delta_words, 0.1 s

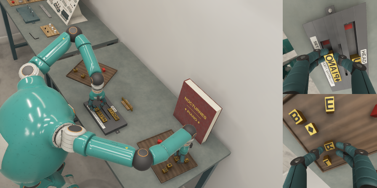R 366 1300 818, 0 100 0, -8 0 100, 31, tips 0 -25 146, 12 23 147, -12 23 146. L -107 1291 1121, 0 100 0, 96 0 26, 15, tips 0 17 145, 12 -11 145, -12 -19 147. Base. Camera 1336, 9 71 70, 99 -12 0

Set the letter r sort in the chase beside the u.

R down 4 close 1t500500499i500500500m500500500 L right 2 down 5 near 2 tipaway 0 close 15t500494498i500500500m500510497 B500500500
